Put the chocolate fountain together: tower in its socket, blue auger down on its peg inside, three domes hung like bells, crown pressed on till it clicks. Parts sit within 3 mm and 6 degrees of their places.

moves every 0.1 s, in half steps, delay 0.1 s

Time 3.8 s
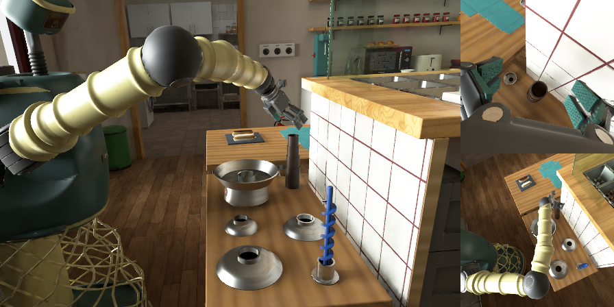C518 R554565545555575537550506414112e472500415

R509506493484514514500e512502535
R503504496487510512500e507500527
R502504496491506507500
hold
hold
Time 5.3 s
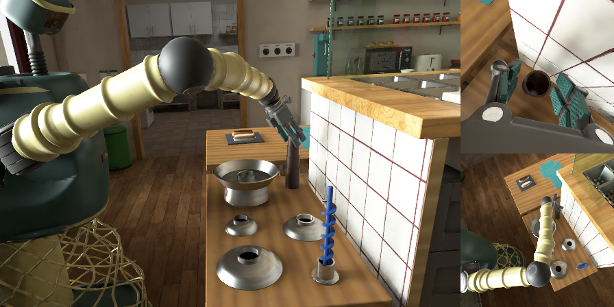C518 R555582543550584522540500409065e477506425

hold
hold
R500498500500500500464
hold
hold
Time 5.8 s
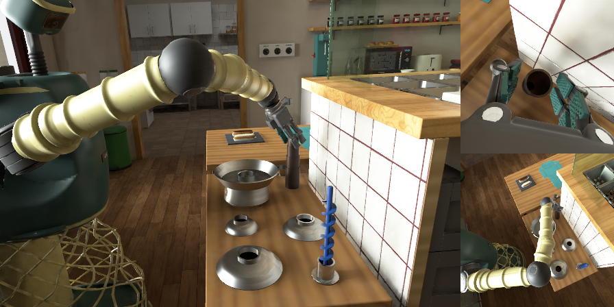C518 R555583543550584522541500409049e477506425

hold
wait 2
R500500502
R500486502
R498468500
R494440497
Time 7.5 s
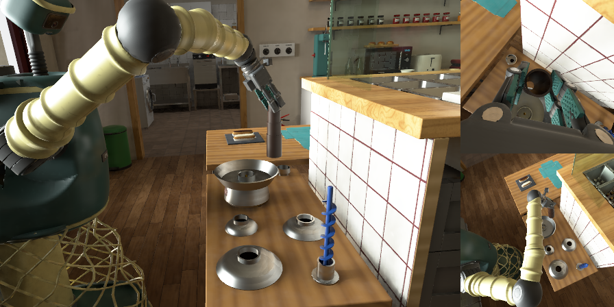C518 R531545532550584521539500408040e460485406

R410496458e465494442
R421504463
R436512471
R460516483
R481518492
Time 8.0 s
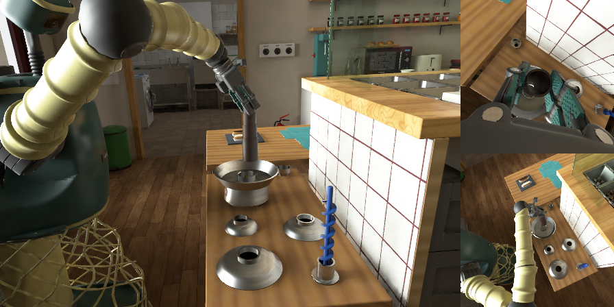C518 R511546523550584521539500408040e453484396

hold
R498504500
hold
hold
R500508498
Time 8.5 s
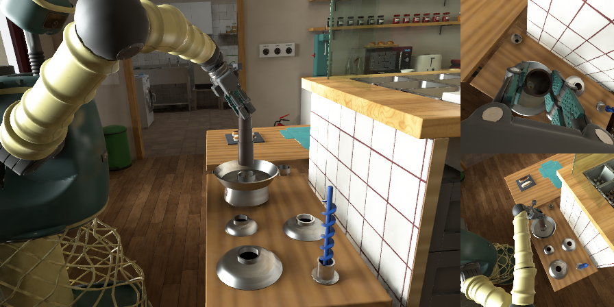C518 R509548522550584521539500408040e453485394

R499518494
R499528490
R499532490
R499528494
R498520498
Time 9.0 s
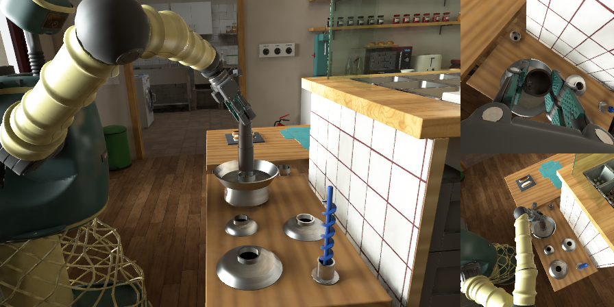C518 R509555520550584521539500408040e454488393

R498508500
hold
hold
R500500502
R500504502
R500508500
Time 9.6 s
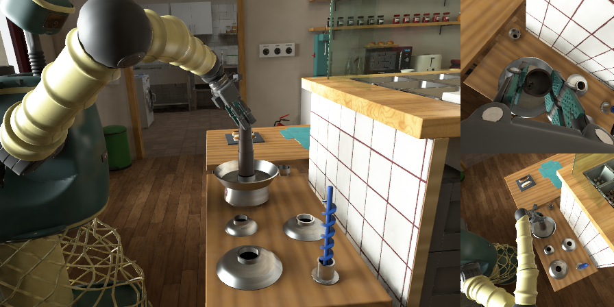C518 R509557520550584521539500408040e454488393

R498508500
R498512500
R500498500500500500500
hold
hold
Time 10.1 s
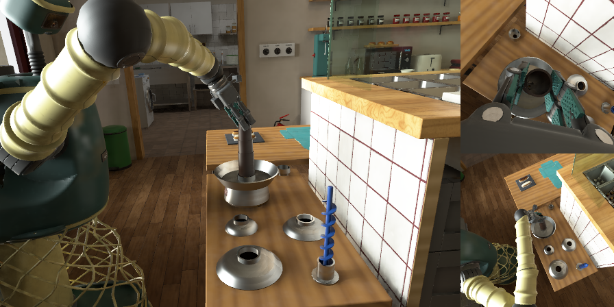C518 R509558520551584521539500408040e454488393

hold
hold
hold
R498488500
R498478502
R497466506
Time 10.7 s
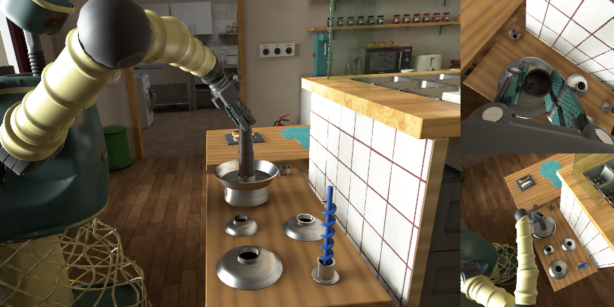C518 R509557520550584521539500408040e454488393

R495460511
R495464513
R495476509
R498488504
hold
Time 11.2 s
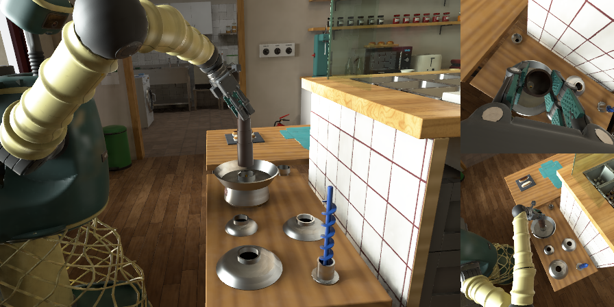C518 R508549522550584521539500408040e452484394

hold
hold
R500506496
R499516492
R501528490
R501532490
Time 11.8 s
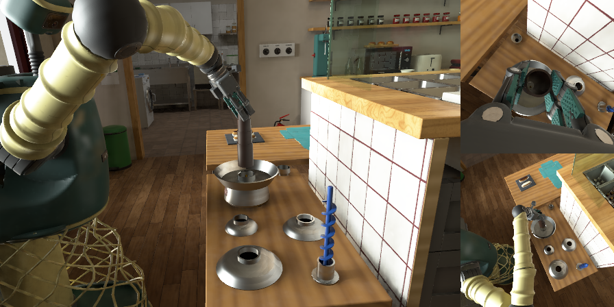C518 R508551521550584521539500408040e452486393

R499528494
R498520498
hold
hold
hold
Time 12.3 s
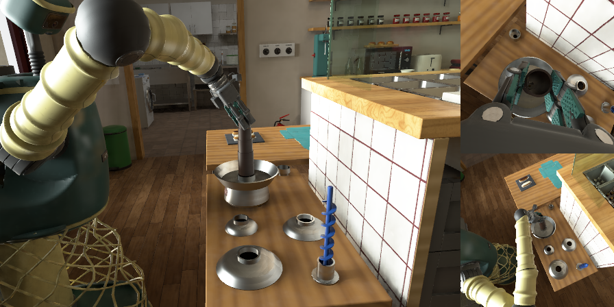C518 R508557520550584521539500408040e453487393

hold
R500500500
R500504500
R500506500
R500508500
R498508500
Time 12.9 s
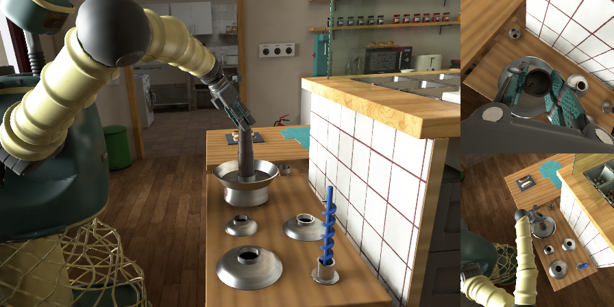C518 R509558520550584521539500408040e454488393

R498508500
R498508500
R500508502
R500508502
R498508500
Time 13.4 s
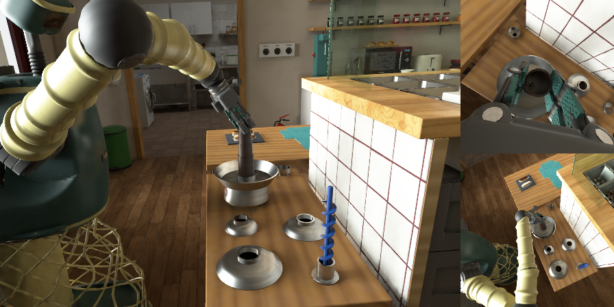C518 R509561520550584521539500408040e454489393

R498508500
R498508500
R498508502
R500498500
R500498500
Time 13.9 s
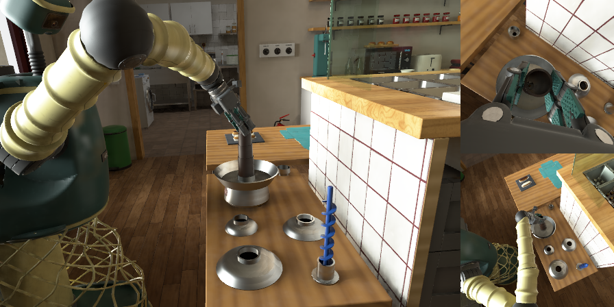C518 R508562520551584521539500408040e455489393

hold
hold
hold
hold
R500500500500500500528
hold
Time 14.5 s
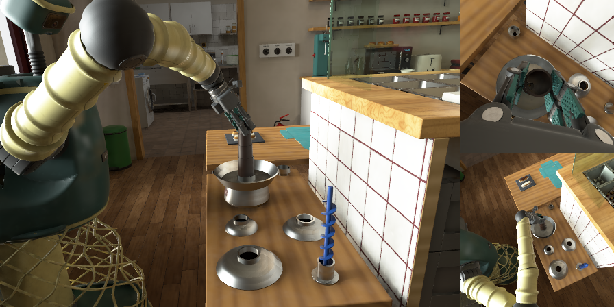C518 R509562520550584521539500408040e455489393

hold
hold
hold
hold
R500482502
R500462500
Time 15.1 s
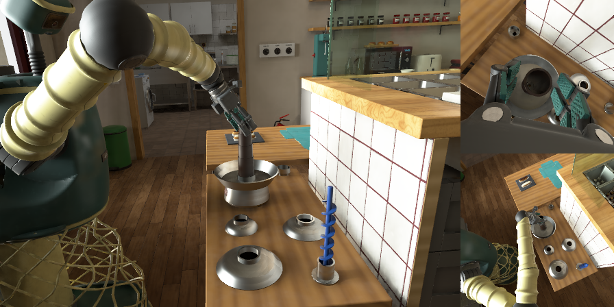C518 R509562520550584521539500408068e454489393

R501440492500502502500
R507430477500504502500
R518440451498510500500
R530462428498514500500
R538480411500518502500
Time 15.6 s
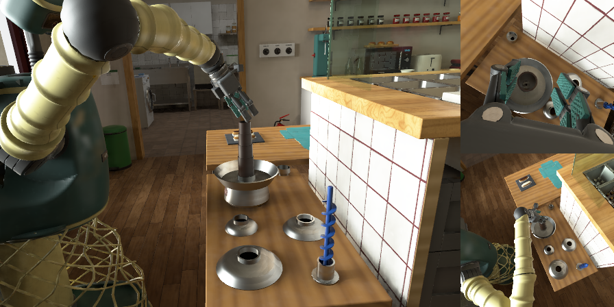C518 R511547513551584518534500406068e447485386

R542490400500520502495e471526441
R542496398498518500500
R544500398498518500493
R544504396500518500500
R544506396500518500496
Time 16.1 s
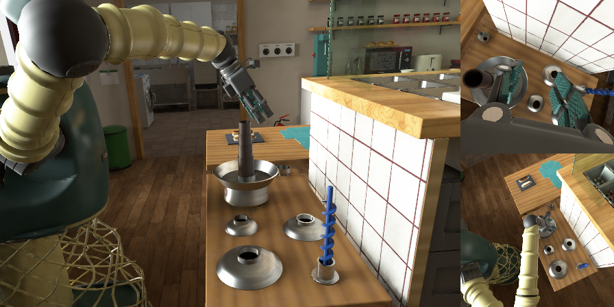C518 R523545486552585510518501402059e439492371

R544508396498518500500
R544510400498518500496e477532460
R544512400498516500500
R544514398498516498495
R542516400500516498500
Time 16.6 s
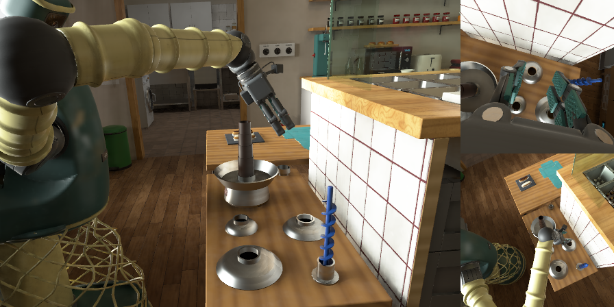C518 R533548461552585503504501400050e433499362

R542520400500516500496
R544522400498516500500
R543526402498516500497
R543528402500516500500e487532477
R541530404500516498500e491536479
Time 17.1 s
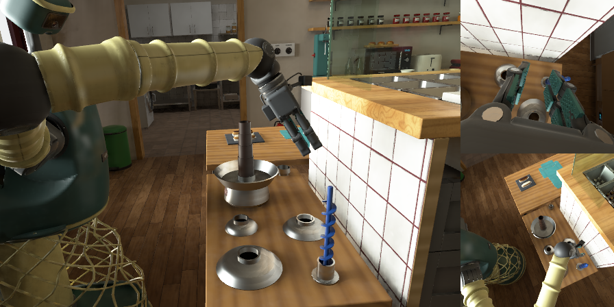C518 R545554433552585495490500401038e428507354

R538534415498514498500e494528485
R530532432498510498500
R519524457500506500500
R510516479500504500500
R503510494
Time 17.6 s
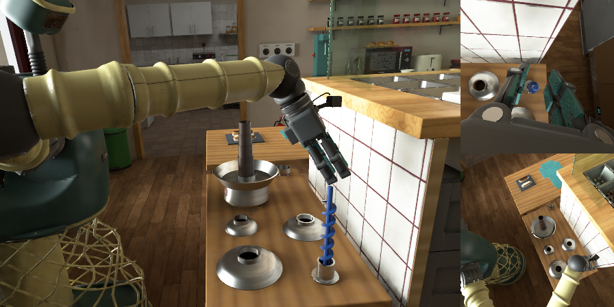C518 R554562412551585490479501402038e426514350

hold
hold
hold
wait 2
R498498504
hold
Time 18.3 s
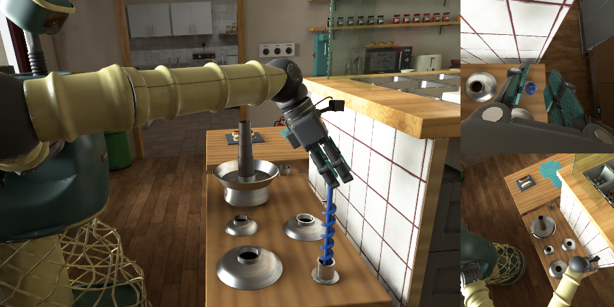C518 R555563412551585489479500402038e426514350

hold
hold
R498514502500500498497
R498528502498502498504
R496534502
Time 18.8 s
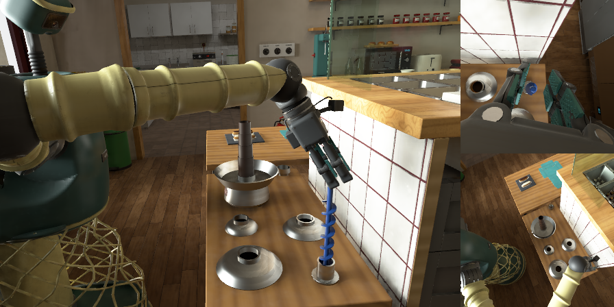C518 R554565412552585489478500402033e426515350

R497530504
R498516502
hold
hold
R498498502500500500468
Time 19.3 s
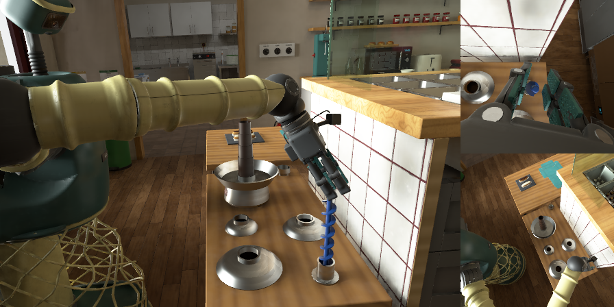C518 R554571412552585488478500402032e427516350

hold
hold
hold
hold
hold
R500490502
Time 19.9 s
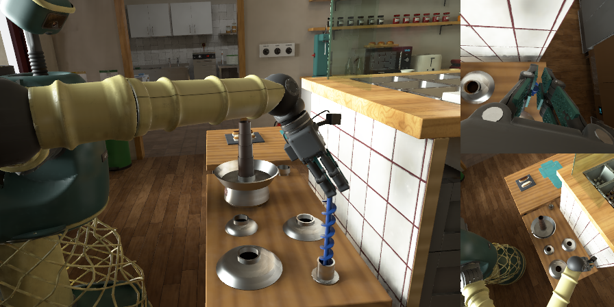C518 R554570412552585488478500402010e426516350

R500472502
R498452502
R498434502
R497428508500498500500
R491432523500496500500
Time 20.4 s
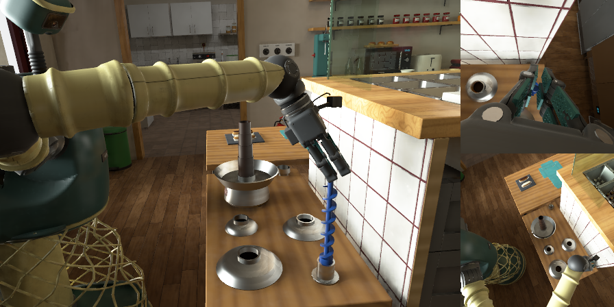C518 R554558413552585488478500402010e426511351

R483436542500494500500
R475430563500492500500
R469426576500488500500
R467430580498488500500e509468521
R466432585500488500500
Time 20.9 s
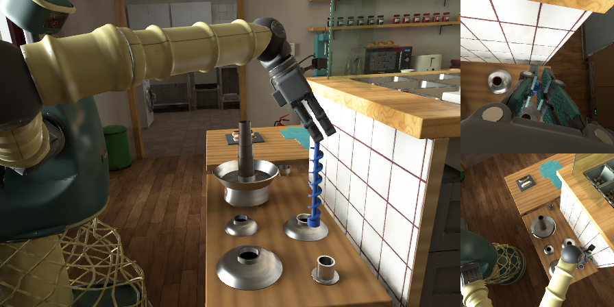C518 R547539429553585493487500401010e427503355

R468438586500488500500
R466436587500488500500
R464438587500488500500
R464440589500488500500
R464444589500486500500
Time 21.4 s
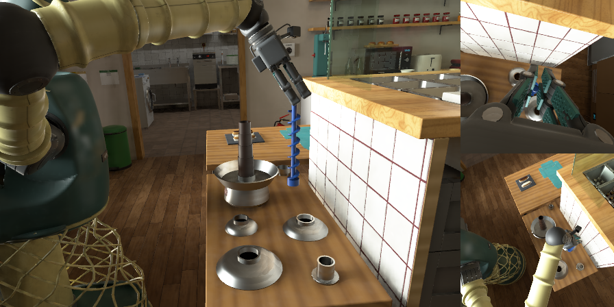C518 R539524450554584498497499400010e429494362

R465444591500486502500
R463444593500488500500e517464540
R463446593502488500500e517464542
R463450593502488500500e513462545
R463452593500486500500
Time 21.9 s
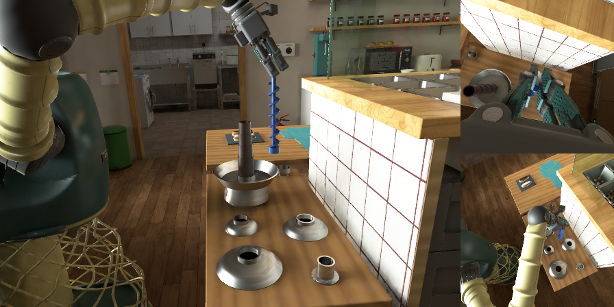C518 R529509474553585504508500400010e432483373

R463454595500486500500
R463456597500486500500
R461460597500488500500
R461464597500488500500
R460470600500486500500
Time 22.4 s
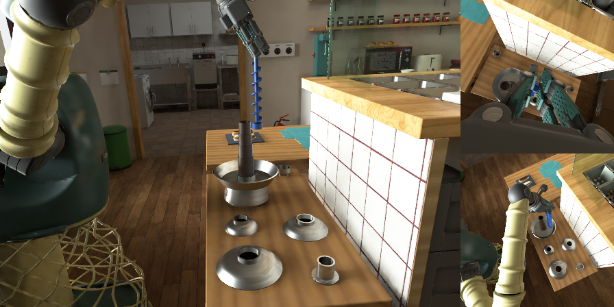C518 R518497502552585510521499402010e436470390

R463480593502486500500e518478552
R467490580502488500500
R479502557500492500500
R488510532500494500500
R493512513
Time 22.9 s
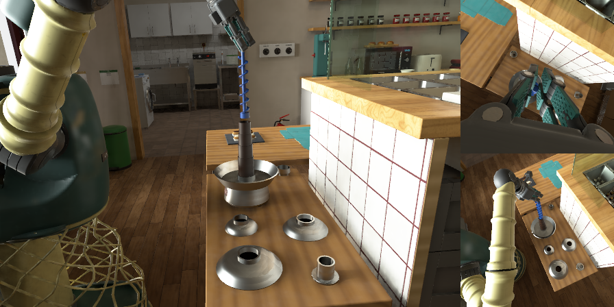C518 R511495520551585515529499404010e439465401

hold
hold
hold
hold
R500504500
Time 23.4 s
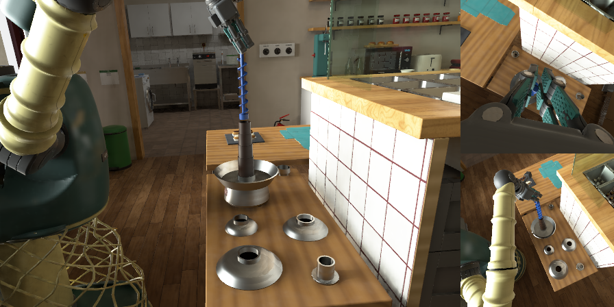C518 R511496521551585516530500405010e440466401

R500508500500500502500
R500510502
R500508502
R500508500
R498510500
